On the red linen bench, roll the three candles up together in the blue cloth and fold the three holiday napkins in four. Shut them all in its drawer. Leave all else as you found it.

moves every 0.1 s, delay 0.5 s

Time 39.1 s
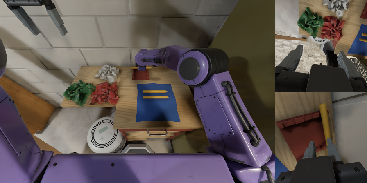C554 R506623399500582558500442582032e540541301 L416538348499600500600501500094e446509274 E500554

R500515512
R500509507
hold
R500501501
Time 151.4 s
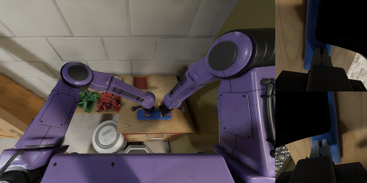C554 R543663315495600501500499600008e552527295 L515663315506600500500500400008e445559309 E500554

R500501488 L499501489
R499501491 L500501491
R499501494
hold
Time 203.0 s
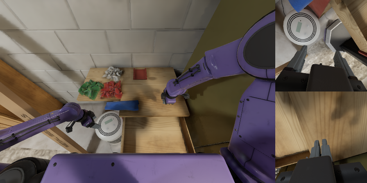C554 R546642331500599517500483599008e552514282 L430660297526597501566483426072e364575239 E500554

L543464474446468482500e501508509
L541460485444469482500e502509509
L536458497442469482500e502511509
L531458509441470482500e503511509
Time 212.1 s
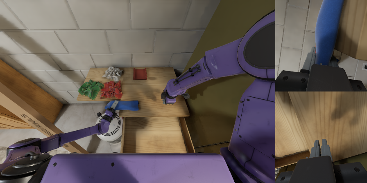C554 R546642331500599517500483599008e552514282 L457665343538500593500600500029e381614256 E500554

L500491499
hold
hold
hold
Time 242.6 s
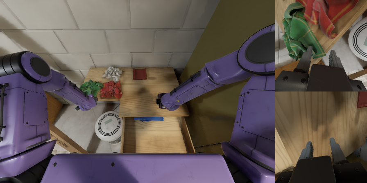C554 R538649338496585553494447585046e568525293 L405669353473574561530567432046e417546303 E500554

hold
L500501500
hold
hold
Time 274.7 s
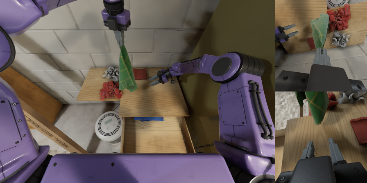C554 R524635370423564500500500600040e572547305 L478557365500599517406494533002e438514282 E500554

R496496496500500501500
R492493492500500503497
R487488487500500505500
R483486483500499506497
R480484481500499507500
R478485480500499507500
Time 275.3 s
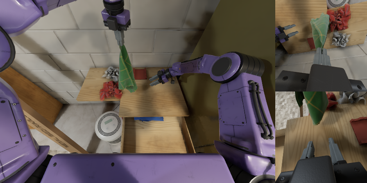C554 R524635370423564500500500600040e572547305 L478557365500599517406494533002e438514282 E500554

R476486481500500507500
R474488482500500508496
R470491484500500508500
R466494486500500508500e498502502
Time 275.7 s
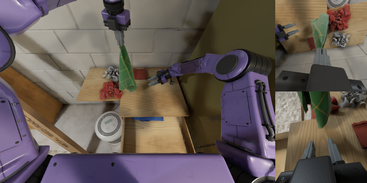C554 R520632366420560500500500600036e573544304 L478557365500599517406494533002e438514282 E500554

R465496489500500508500e495504503
R469497491500500507500 L500500500
R479498494
R490499497500500503497
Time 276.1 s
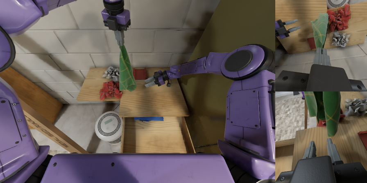C554 R511627359415553500500500600032e575540301 L478557365500599517406494533002e438514282 E500554

R497500499500500501497
R500500500500500500497
hold
R500500500500500500500
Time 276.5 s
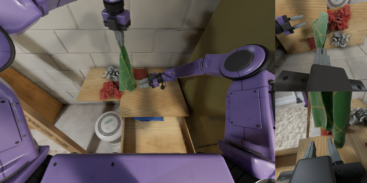C554 R501626356411546500500500600032e574541302 L478557365500599517406494533002e439514282 E500554

hold
hold
hold
hold
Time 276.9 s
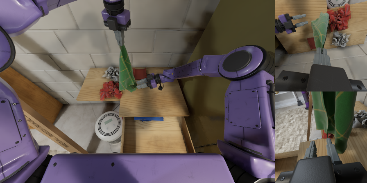C554 R498625355410544500500500600029e573541303 L478557365500599517406494533002e438514282 E500554

hold
hold
hold
hold
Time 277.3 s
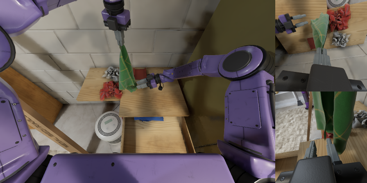C554 R498625355410544500500500600029e574541303 L478557365500599517406494533002e439514282 E500554

hold
hold
hold
hold
hold
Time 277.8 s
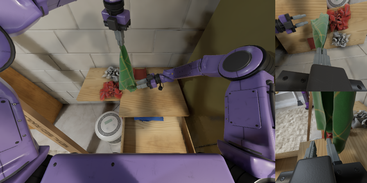C554 R498625355410544500500500600029e574541303 L478557365500599517406494533002e439514282 E500554

hold
hold
hold
hold
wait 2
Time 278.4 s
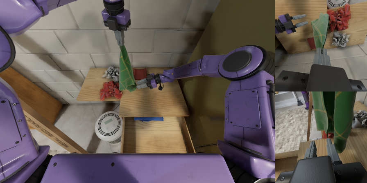C554 R498625355410544500500500600029e574541303 L478557365500599517406494533002e439514282 E500554

hold
R497500503500500500497
R494501505500500500493
R490503507
R487504507
R485504506
R484505503
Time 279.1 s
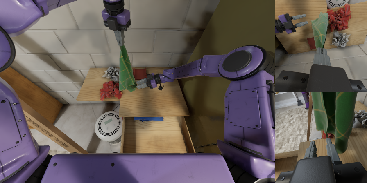C554 R498625355410544500500500600029e573541303 L478557365500599517406494533002e439514282 E500554

R484506501
R484507500
R485507500
R488505500
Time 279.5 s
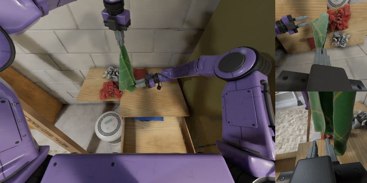C554 R495626357410544500500500600022e571543304 L478557365500599517406494533002e438514282 E500554

R492503500
hold
hold
hold
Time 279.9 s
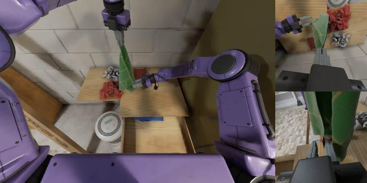C554 R490628358410544500500500600022e568546305 L478557365500599517406494533002e439514282 E500554

hold
hold
R500500500500500500478
hold
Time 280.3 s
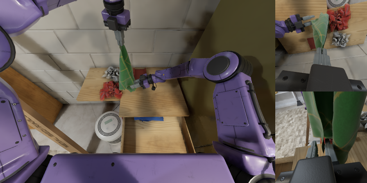C554 R486630358410544500500500600022e567547306 L478557365500599517406494533002e439514282 E500554

hold
hold
hold
hold
hold
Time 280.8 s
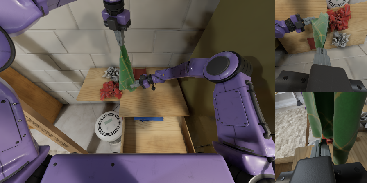C554 R486630358410544500500500600006e567547306 L478557365500599517406494533002e439514282 E500554

hold
hold
hold
hold
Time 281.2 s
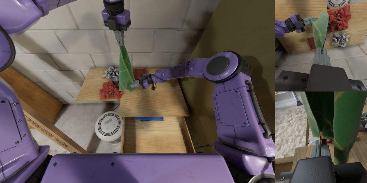C554 R486630358410544500500500600006e566547306 L478557365500599517406494533002e438514282 E500554

hold
hold
hold
hold
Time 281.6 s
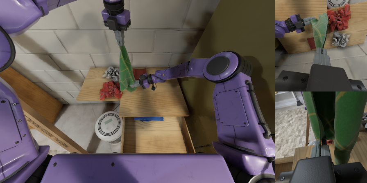C554 R486630358410544500500500600006e567547306 L478557365500599517406494533002e439514282 E500554

hold
hold
hold
hold
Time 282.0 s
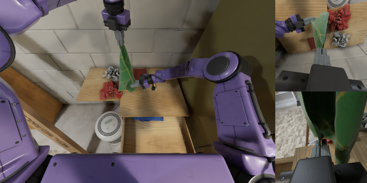C554 R486630358410544500500500600006e567547306 L478557365500599517406494533002e439514282 E500554

hold
hold
hold
hold
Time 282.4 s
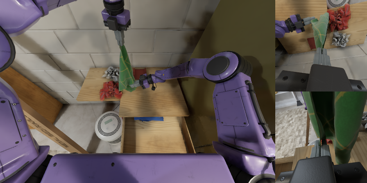C554 R486630358410544500500500600006e567547306 L478557365500599517406494533002e438514282 E500554

hold
hold
hold
hold
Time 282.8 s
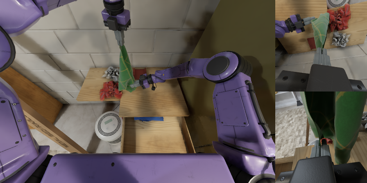C554 R486630358410544500500500600006e567547306 L478557365500599517406494533002e439514282 E500554

hold
hold
hold
hold
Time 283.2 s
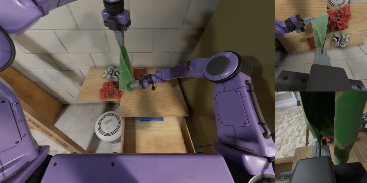C554 R486630358410544500500500600006e567547306 L478557365500599517406494533002e439514282 E500554

hold
hold
hold
hold
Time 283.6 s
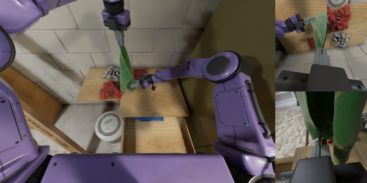C554 R486630358410544500500500600006e567547306 L478557365500599517406494533002e439514282 E500554

hold
hold
hold
hold
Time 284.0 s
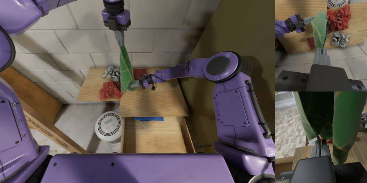C554 R486630358410544500500500600006e567547306 L478557365500599517406494533002e439514282 E500554

hold
hold
hold
hold
hold
